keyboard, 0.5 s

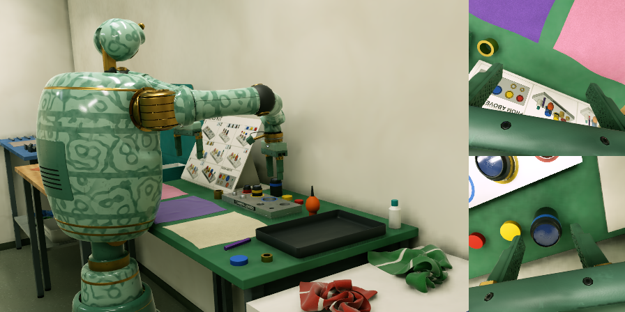R 123 410 1889, 0 100 0, -41 0 91, 61. L -185 332 1975, 1 100 0, -69 1 72, 110. Base. Camera 1336, -1 17 98, 100 5 0

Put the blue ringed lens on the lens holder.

R> f35 x3
